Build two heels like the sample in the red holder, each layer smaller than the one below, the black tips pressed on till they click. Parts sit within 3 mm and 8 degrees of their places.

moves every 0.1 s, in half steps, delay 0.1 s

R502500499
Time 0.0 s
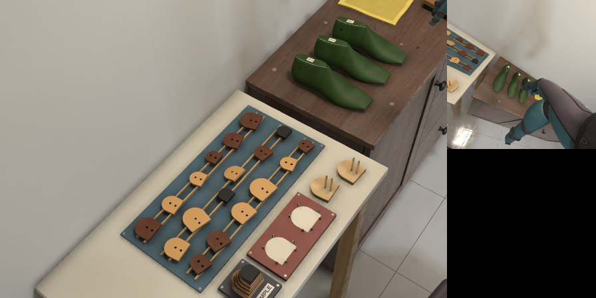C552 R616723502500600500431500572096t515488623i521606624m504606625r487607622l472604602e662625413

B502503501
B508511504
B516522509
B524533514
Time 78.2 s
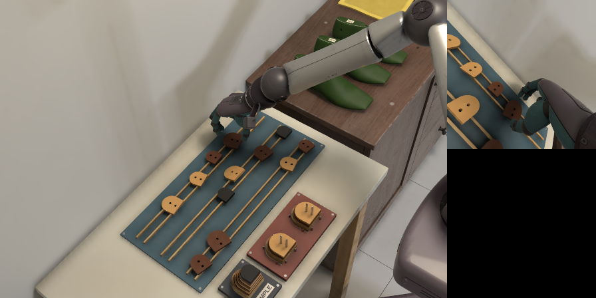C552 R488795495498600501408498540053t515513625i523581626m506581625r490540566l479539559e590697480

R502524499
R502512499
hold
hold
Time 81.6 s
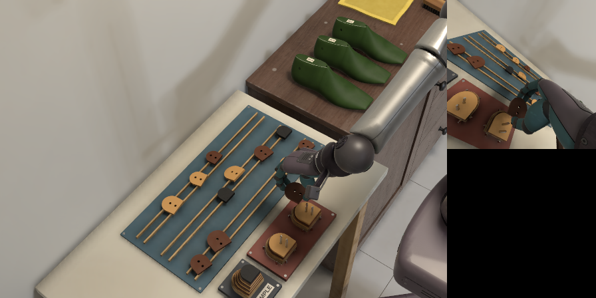C552 R524782441498600501421498562041t516518624i524575625m506574625r490543556l478542551e608695480

R537500464500504500500e499514503
R537502464e499518503
R528504474
R517506484
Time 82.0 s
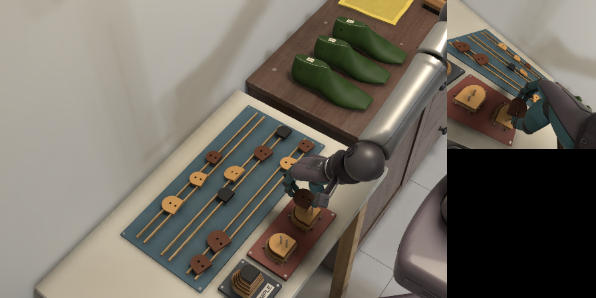C552 R529782436498600501422498563041t516518624i524575625m506574625r490543556l478542551e608696481

R508508493
R505510496
R501512497
R501512497
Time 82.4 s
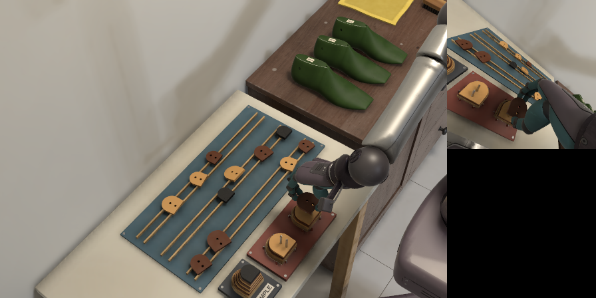C552 R531783434499600501422498563041t516518624i524575625m506574625r490543556l478542551e608698481

R501518497
R502524499
R502530499
R502534499
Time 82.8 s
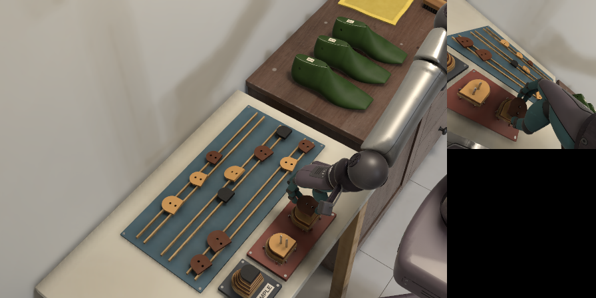C552 R531787434499600501422498563041t516518624i524575625m506574625r490543556l478542551e606700481

R502530499e492530501
R502522499e496526501
R502512499
hold
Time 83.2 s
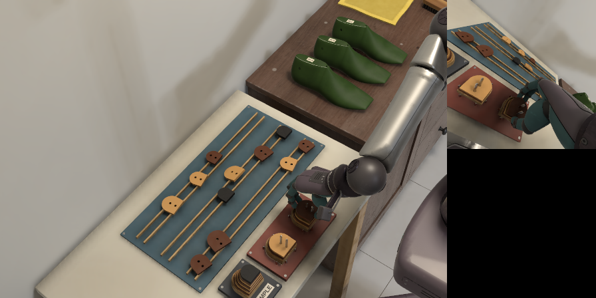C552 R531791434499600501422498563041t516518624i524575625m506574625r490543556l478542551e605704482

hold
R501500497
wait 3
Rt501514498i499493499m500494499
R502498499t500505500i499498500m500498500
R502496499t500499500i500501500m500501500
R502492499t500497500i500503500m500503500
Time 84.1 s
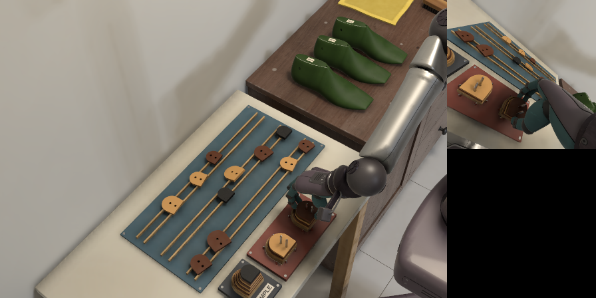C552 R531792434498600501422498563042t515518625i524575625m506575625r490543556l478542551e605705482

R502478499t500496500i500505500m500505500
R497460499
R483434494500502500500i500502500r500498502l500499501e491452493
R461418488500504500500r500498506l501498505e468448491
